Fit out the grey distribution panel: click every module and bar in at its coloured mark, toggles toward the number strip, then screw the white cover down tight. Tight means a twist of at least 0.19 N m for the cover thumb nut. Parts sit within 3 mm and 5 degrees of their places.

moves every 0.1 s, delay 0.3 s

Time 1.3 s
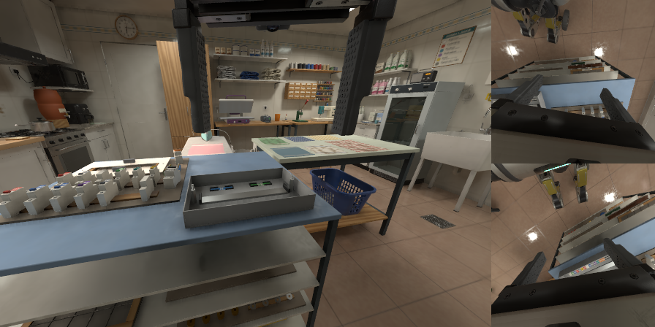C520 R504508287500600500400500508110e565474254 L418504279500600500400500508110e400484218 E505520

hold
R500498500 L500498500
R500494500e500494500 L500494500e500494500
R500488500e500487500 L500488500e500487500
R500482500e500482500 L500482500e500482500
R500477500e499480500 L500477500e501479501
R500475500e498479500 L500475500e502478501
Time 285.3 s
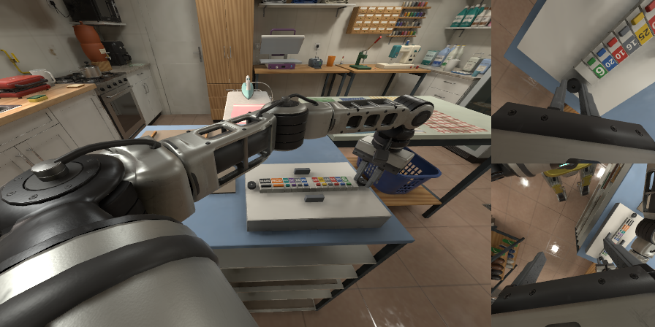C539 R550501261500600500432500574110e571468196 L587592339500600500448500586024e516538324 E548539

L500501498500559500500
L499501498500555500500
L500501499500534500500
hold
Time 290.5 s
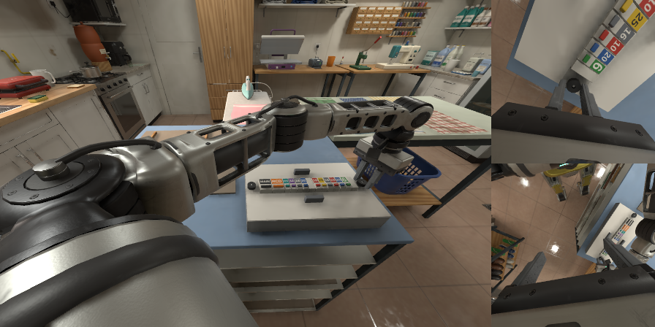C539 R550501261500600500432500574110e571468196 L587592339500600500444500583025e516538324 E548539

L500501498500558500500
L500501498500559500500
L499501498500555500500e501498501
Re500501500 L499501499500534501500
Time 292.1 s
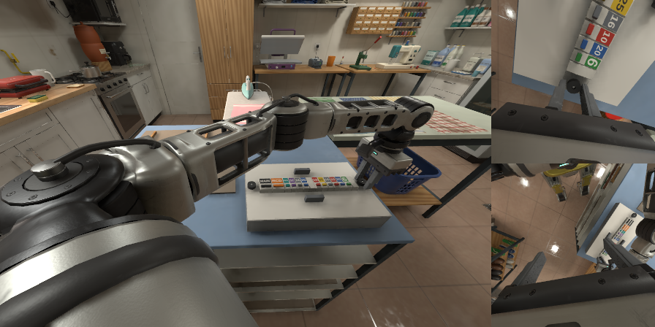C539 R550500261500600500432500574110e570467196 L587591339500600500459500591028e516537324 E548539

L501500498500555500500
L500500498500559500500e499498501
L500500498500559500500
L500500498499550500510
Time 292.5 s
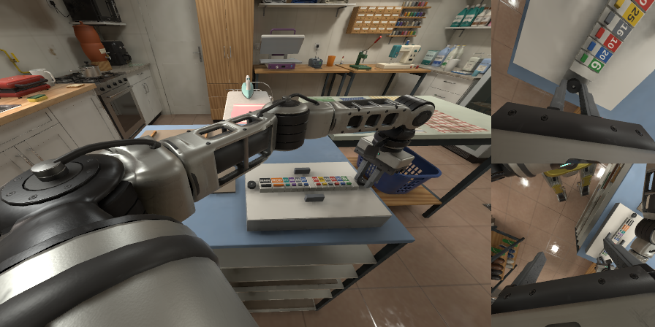C539 R550500261500600500432500574110e570467196 L587592338500600500487500599024e517538324 E548539

L500500499499509500504
L500500501500465500500
L500500502501445500500e501499500
L500500502500441500500
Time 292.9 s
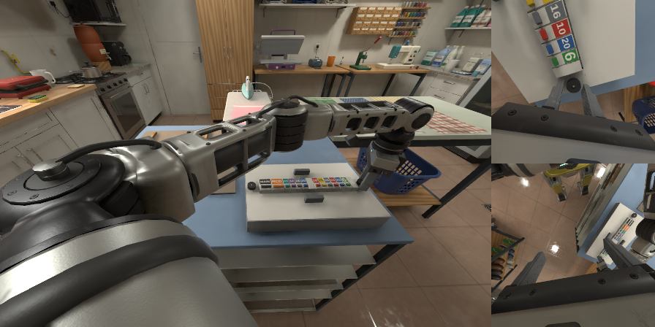C539 R550501261500600500432500574110e571468195 L587593338500600499543500590028e516538324 E548539

L500500502500441500500
L499500502500450500492
L500500500500491500500e498496501
L501500499500535500500
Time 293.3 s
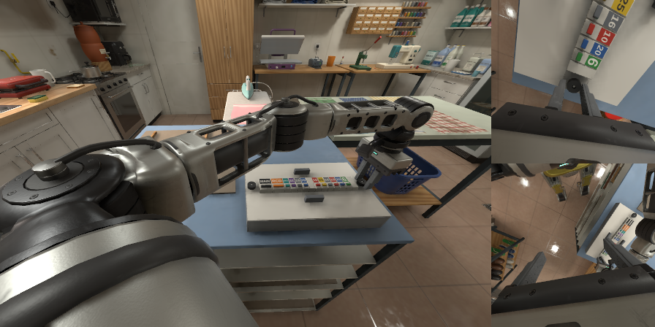C539 R550501261500600500432500574110e571468196 L587592339500600500459500591028e516538324 E548539

L501500498500555500500
L500500498500559500500
L500500498500559500500
L499500498500551500510
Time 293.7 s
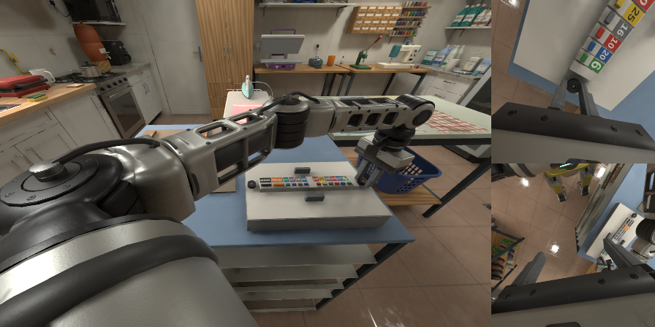C539 R550500261500600500432500574110e570467196 L587591338500600500487500599023e516537324 E548539

L500500500500509500505e501498500
L501500502500464500500
L501500502500445500500
L499501501500442500500
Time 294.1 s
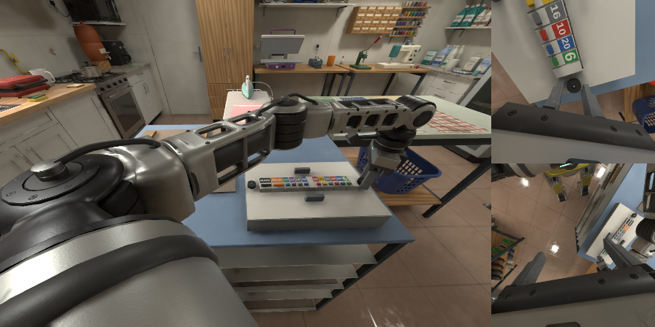C539 R550500261500600500432500574110e570468196 L587592338500600500535500594028e516537324 E548539

L499500502500441500500e498498501
L499500502500449500492
L500499500500491500500
L501499499500536500500
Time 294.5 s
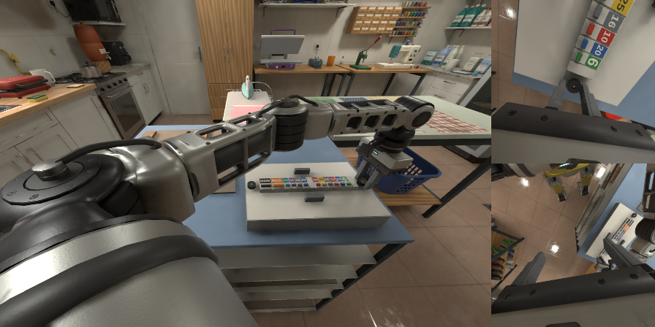C539 R550501261500600500432500574110e571468196 L587592339500600500459500591028e516538324 E548539

L501499498500555500500
L501499498500558500500
L500499498500559500500e500498501
L500499498500551500510
